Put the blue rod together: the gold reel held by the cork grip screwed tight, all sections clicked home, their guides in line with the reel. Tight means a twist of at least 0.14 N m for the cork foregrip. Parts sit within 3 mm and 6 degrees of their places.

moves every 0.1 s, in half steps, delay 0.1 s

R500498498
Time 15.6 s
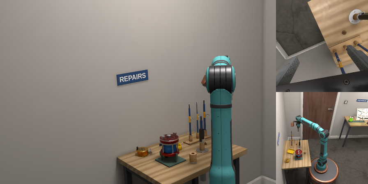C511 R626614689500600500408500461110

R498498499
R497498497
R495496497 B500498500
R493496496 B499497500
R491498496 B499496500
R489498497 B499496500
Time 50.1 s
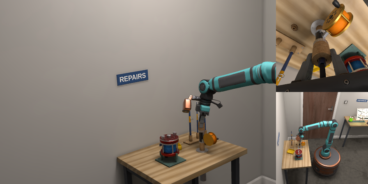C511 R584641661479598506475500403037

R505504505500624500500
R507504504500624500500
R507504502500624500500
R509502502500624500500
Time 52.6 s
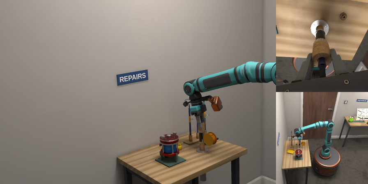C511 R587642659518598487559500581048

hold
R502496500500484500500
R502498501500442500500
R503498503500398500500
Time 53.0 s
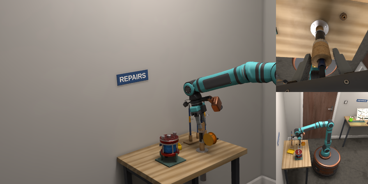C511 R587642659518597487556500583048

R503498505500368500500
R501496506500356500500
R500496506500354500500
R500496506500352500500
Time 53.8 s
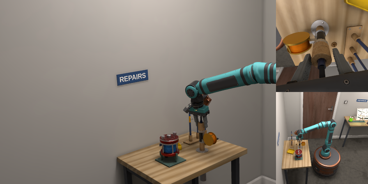C511 R587642661515598516427501568048

R494498501500368502500
R494496500500370502500
R495498497500372502500
R495496497500374502500
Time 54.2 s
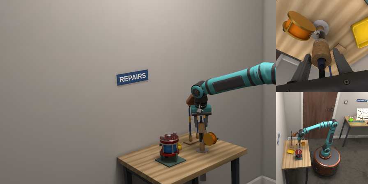C511 R585642662499598522400501491048

R495496495500376502500
R497496495500378502500
R497498495500378500500
R499498494500376500500
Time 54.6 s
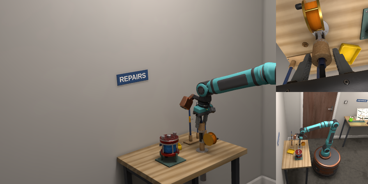C511 R584642661485598516429500430048

R498498492500374500500
R498498492500372502500
R500496492499368502500
R502496491498364500500
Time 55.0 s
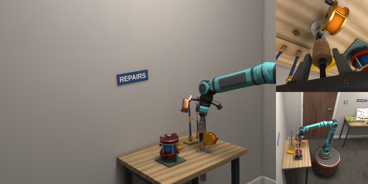C511 R584642660478598503491501400048

R504498491498360500500
R504498491500356500500
R506498492500354500500
R507498494500352500500
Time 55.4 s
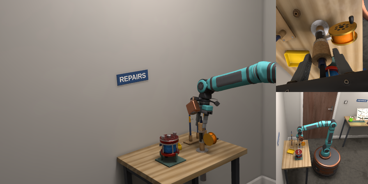C511 R584642659482597486563501423048

R509496494500352498500
R509498496500352498500
R510496498500354498500
R508498498500378498500
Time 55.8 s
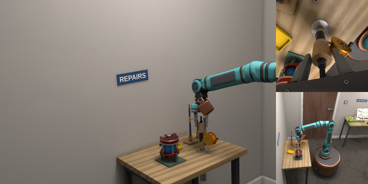C511 R585642659496598479599501483048

R506498499500420498500
R504498499500462498486
hold
hold
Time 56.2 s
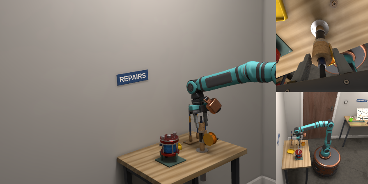C511 R586642659508597479593500538038

R502498500
R500498498500528500500
R498498499500574500500
R496498499500620500500
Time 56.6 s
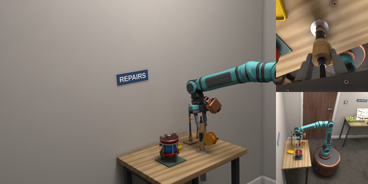C511 R586642658506597478597500526038

R494498500500646500500
R494498501500654500500
R495498503500654500500
R495498505500652500500
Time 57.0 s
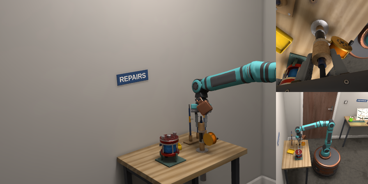C511 R585642659488597481585500448038

R497498505500650500500
R498498507500646500500
R500498506500642500500
R501498506500638500500
